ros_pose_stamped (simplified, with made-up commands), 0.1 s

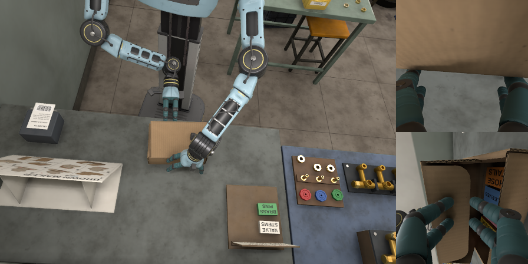R 429 88 125, 91 23 -35, -33 -9 -94, 22, tips 19 -19 131, 19 19 131, -19 19 131, -19 -21 131. L 570 189 54, 2 -17 -99, -23 96 -17, 112, tips 19 66 132, 19 -67 131, -19 -66 131, -19 66 131. Base. Camera 934 198 1062, -46 1 -89, -21 97 12
right_pose: {position: {x: 0.4293, y: 0.0878, z: 0.1251}, orientation: {x: -0.648, y: 0.503, z: -0.353, w: 0.450}}
right_gripper: {position: 0.0218}
right_thumb: {thumb_x: 0.0186, thumb_y: -0.0193, thumb_z: 0.1311}
right_index: {index_x: 0.0186, index_y: 0.0188, index_z: 0.1311}
right_middle: {middle_x: -0.0186, middle_y: 0.0186, middle_z: 0.1309}
right_ring: {ring_x: -0.0186, ring_y: -0.0211, ring_z: 0.1308}
left_pose: {position: {x: 0.5696, y: 0.1891, z: 0.0537}, orientation: {x: -0.117, y: 0.989, z: -0.087, w: 0.002}}
left_gripper: {position: 0.1117}
left_thumb: {thumb_x: 0.0185, thumb_y: 0.0658, thumb_z: 0.1316}
left_index: {index_x: 0.0186, index_y: -0.0673, index_z: 0.1310}
left_middle: {middle_x: -0.0186, middle_y: -0.0664, middle_z: 0.1308}
left_ring: {ring_x: -0.0186, ring_y: 0.0662, ring_z: 0.1310}
base: {forward: 0.0000, left: 0.0000, turn_left: 0.000}

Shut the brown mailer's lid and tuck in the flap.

right_pose: {position: {x: 0.4397, y: 0.0895, z: 0.1293}, orientation: {x: -0.651, y: 0.507, z: -0.348, w: 0.446}}
right_gripper: {position: 0.0223}
right_thumb: {thumb_x: 0.0186, thumb_y: -0.0191, thumb_z: 0.1312}
right_index: {index_x: 0.0186, index_y: 0.0183, index_z: 0.1308}
right_middle: {middle_x: -0.0186, middle_y: 0.0183, middle_z: 0.1307}
right_ring: {ring_x: -0.0186, ring_y: -0.0211, ring_z: 0.1318}
left_pose: {position: {x: 0.5680, y: 0.1877, z: 0.0527}, orientation: {x: -0.111, y: 0.990, z: -0.087, w: 0.001}}
left_thumb: {thumb_x: 0.0187, thumb_y: 0.0664, thumb_z: 0.1318}
left_index: {index_x: 0.0186, index_y: -0.0680, index_z: 0.1302}
left_ring: {ring_x: -0.0186, ring_y: 0.0657, ring_z: 0.1312}
base: {forward: 0.0001, left: 0.0000, turn_left: 0.000}
